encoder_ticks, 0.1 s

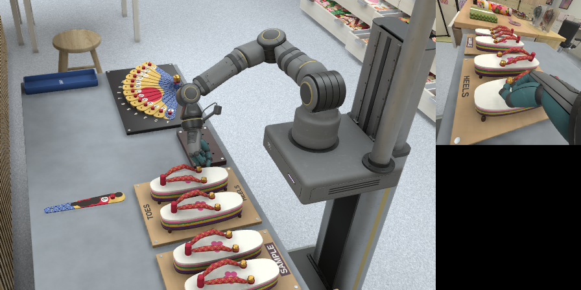R joints 88 84 73 109 -46 62 -39, 366 -56 55, -43 23 -87, 61 79 -10, 0, tips 29 54 85, 17 35 54, 5 34 54. Torso joints 591. Base. Camera 733 1031 984, -27 -75 -60, -95 31 5
3048,2999,2876,3288,1527,2752,1604,0,29,54,85,17,35,54,5,34,54,591,0,0,2048

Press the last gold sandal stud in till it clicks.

3043,3004,2865,3281,1521,2749,1597,0,28,55,85,17,35,54,5,34,54,591,0,0,2048
